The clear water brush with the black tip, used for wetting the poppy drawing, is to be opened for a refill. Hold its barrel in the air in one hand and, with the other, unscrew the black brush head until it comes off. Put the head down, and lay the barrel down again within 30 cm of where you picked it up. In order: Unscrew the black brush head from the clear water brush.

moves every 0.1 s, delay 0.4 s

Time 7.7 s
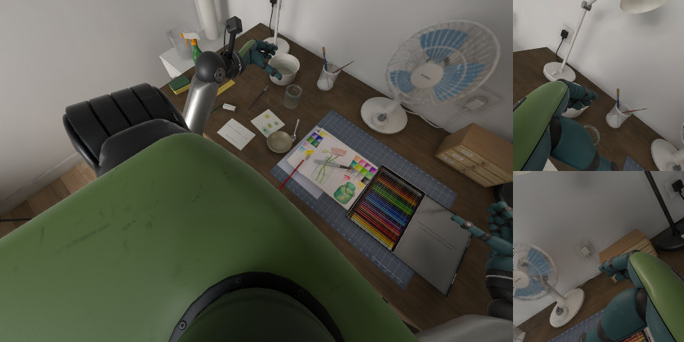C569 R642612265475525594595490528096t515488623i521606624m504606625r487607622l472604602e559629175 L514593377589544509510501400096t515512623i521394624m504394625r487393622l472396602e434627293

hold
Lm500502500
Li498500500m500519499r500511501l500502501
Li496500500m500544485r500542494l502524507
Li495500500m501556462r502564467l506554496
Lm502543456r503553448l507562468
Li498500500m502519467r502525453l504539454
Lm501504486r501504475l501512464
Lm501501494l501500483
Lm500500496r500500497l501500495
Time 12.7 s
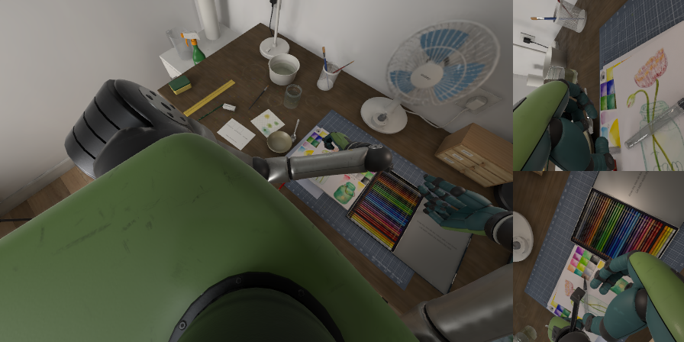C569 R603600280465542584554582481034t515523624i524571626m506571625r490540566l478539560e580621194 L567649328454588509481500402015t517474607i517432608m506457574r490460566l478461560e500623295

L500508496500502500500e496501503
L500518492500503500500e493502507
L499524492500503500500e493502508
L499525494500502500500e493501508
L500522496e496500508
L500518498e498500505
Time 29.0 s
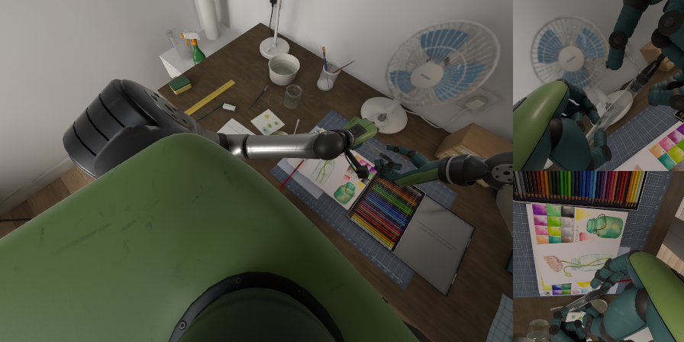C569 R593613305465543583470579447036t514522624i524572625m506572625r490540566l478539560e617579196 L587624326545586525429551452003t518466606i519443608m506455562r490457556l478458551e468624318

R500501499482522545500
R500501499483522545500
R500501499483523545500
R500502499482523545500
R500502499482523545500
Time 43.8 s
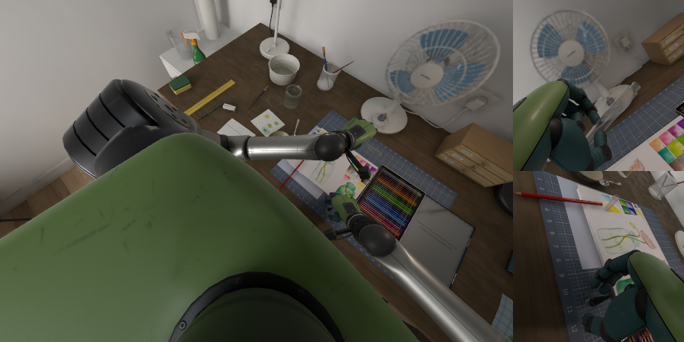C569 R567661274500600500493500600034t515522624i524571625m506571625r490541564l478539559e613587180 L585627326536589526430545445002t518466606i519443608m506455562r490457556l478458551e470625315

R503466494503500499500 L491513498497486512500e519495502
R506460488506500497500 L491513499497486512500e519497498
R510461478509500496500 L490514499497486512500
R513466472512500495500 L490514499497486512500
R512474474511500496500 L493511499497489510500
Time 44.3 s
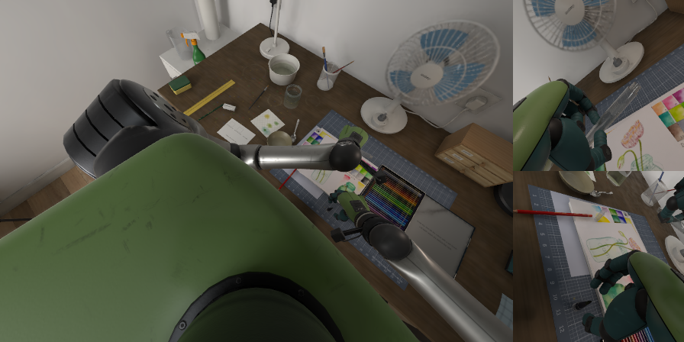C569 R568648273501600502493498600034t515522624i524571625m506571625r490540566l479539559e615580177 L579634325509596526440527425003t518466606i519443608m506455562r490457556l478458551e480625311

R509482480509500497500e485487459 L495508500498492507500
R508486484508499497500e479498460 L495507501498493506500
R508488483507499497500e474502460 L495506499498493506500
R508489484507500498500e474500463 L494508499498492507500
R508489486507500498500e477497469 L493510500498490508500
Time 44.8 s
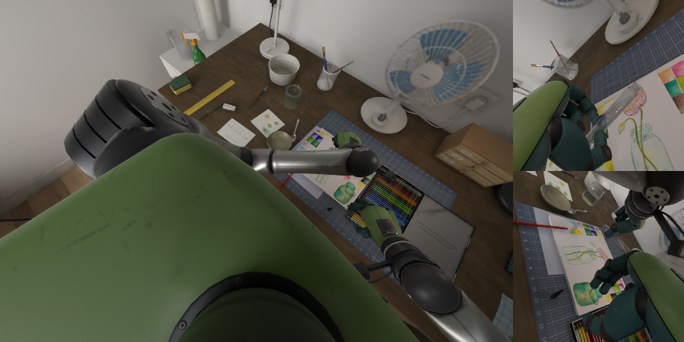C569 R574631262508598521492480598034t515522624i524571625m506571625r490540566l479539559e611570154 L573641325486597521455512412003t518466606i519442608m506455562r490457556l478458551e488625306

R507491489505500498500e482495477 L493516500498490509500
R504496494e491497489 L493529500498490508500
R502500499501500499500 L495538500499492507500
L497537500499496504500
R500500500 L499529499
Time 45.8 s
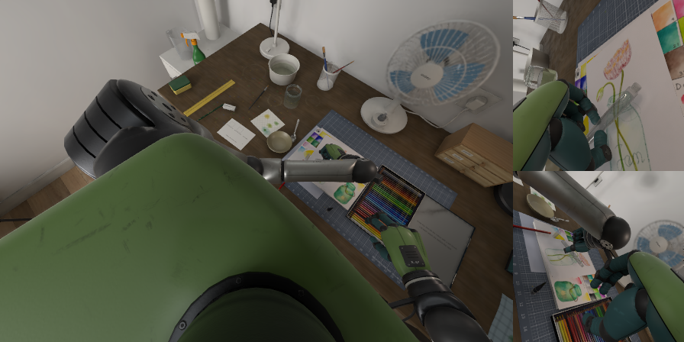C569 R578624254513593533490468594034t515522624i524571625m506571625r490540566l479539559e598569135 L567663324463593509476500403003t518466606i519442608m506455562r490457556l478458551e493626298

hold
hold
hold
hold
Lt501494497i501507497
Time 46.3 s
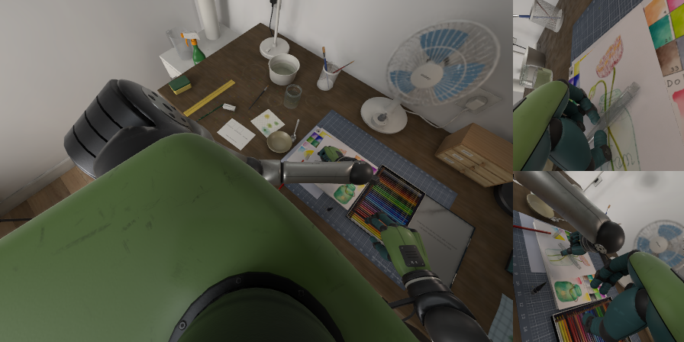C569 R578624254513593533490468594034t515522624i524571625m506571625r490540566l479539559e598569135 L567665324464593509476500403003t518466606i519442608m506455562r490457556l478458551e492626298

Lt500499500i500501500
Lt500501500i500499500
Lt500502500i500498500
Lt500502499i500498499
Lt500503500i500498500
Lt499507501i499492499m500501503r500501502l500501502
Lt499506500m500501506r500501504
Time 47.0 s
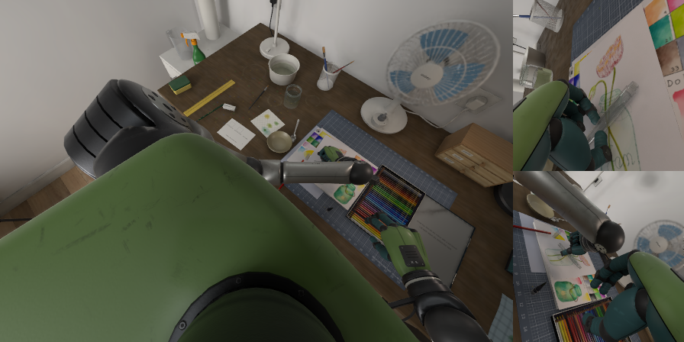C569 R578624254513593533490468594034t515522624i524571625m506571625r490540566l479539559e598569135 L567665324464593509476500403004t518467607i518441609m506455562r490457556l478458551e492626298

Lt499503500r500503505l501502506
Lm500500506r500501506l500501503
Lm500500506r500500504l501502504
Lm500501505r500499503l501501503
Lr500500502l501501503
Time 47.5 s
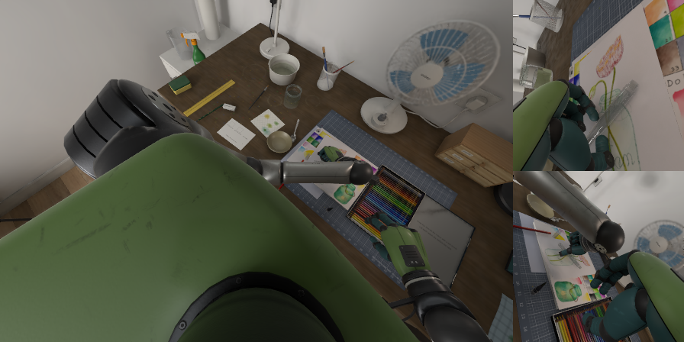C569 R578624254513593533490468594034t515522624i524571625m506571625r490540566l479539559e598569135 L567665324464593509476500403015t517475607i517433608m506456566r490458559l478459553e492626298

Lm500500502r500500502
Lm500500501l500500501
L500497500r500501501l500500501
L500491500
L500483500
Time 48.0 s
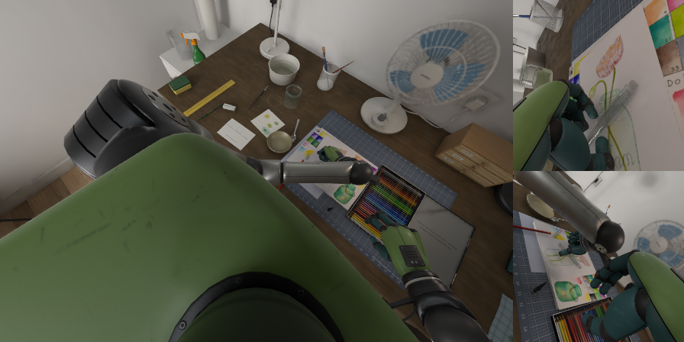C569 R578624254513593533490468594034t515522624i524571625m506571625r490540566l479539559e598569135 L567665324464593509476500403015t517474607i517432608m506456574r490459565l479461559e492626298

L500476500
L499469500501500498500e502497508
L496463499501501494500e495499510
L492464498502502490500
L489473497502502487500
L488482496502502484500
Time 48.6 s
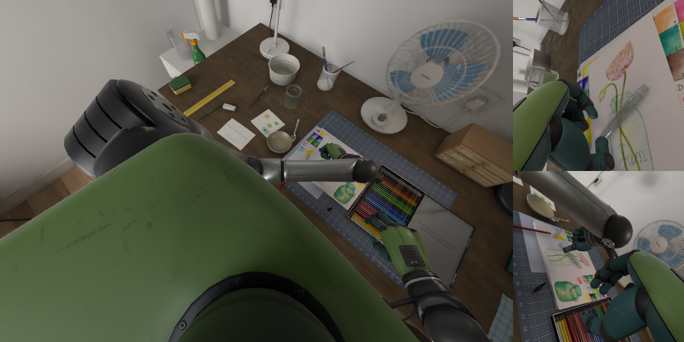C569 R578624254513593533490468594034t515522624i524571625m506571625r490540566l479539559e598569135 L567656324464593510476501403015t517474607i517432608m506456574r490460566l479461560e493625300

L488485496503502483500
L488486495503503483500
L488486496503503484500
L488486496503502484500
L488486496503502483500e466502503
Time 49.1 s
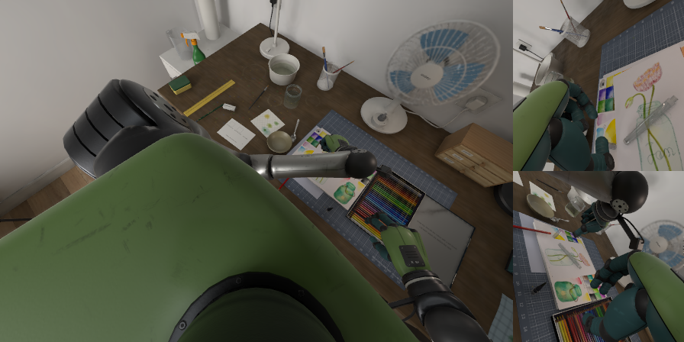C569 R578624254513593533490468594034t515522624i524571625m506571625r490540566l479539559e598569135 L563641323488598514473511404015t517474607i517432608m506456574r490460566l479461560e481628301

L488486496503503483500e464500505
L488487496502503483500e465499503
L490489496502502486500e470498501
L494495498501501493500
hold
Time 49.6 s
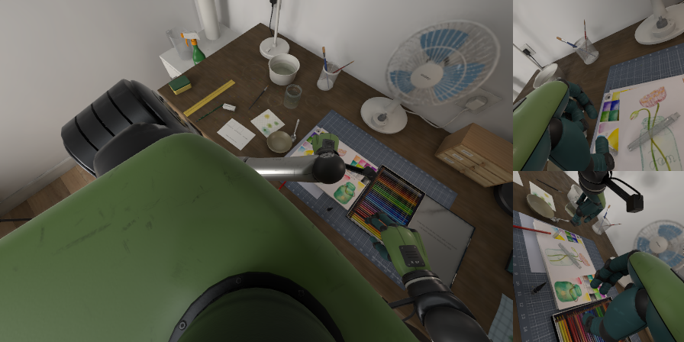C569 R578624254513593533490468594034t515522624i524571625m506571625r490540566l479539559e598569135 L558634320520596520474525407015t517474607i517432608m506456574r490460566l479461560e463630302

hold
L500500500
hold
hold
hold
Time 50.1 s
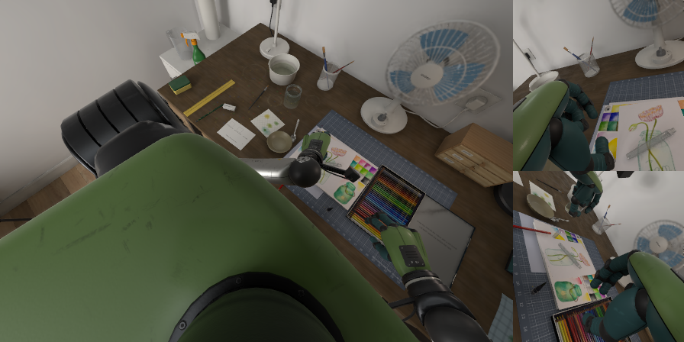C569 R578624254513593533490468594034t515522624i524571625m506571625r490540566l479539559e598569135 L555630319535591521475531408015t517474607i517432608m506456574r490460566l479461560e455630303

hold
hold
hold
hold
hold
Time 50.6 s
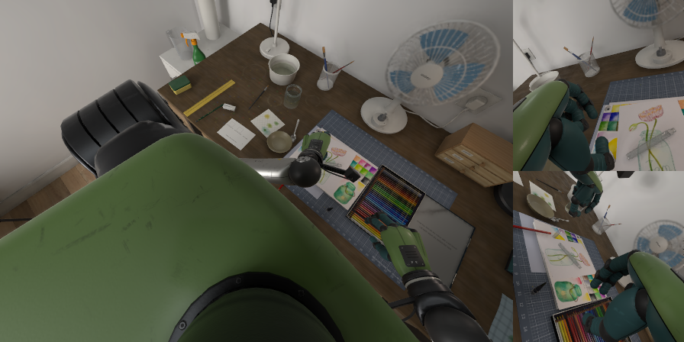C569 R578624254513593533490468594034t515522624i524571625m506571625r490540566l479539559e598569135 L555630319535591521475531408015t517474607i517432608m506456574r490460566l479461560e455630303

hold
hold
hold
hold
hold
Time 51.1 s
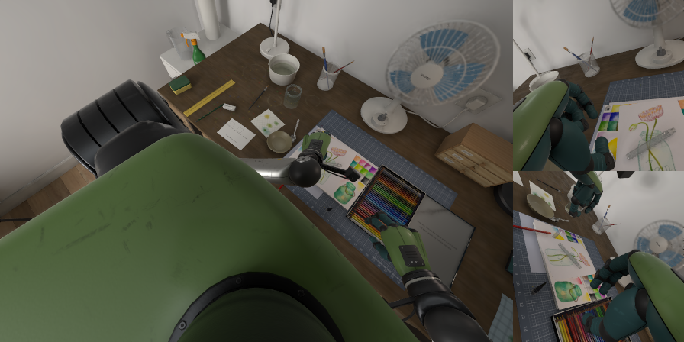C569 R578624254513593533490468594034t515522624i524571625m506571625r490540566l479539559e598569135 L555630319535591521475531408015t517474607i517432608m506456574r490460566l479461560e455630303

done
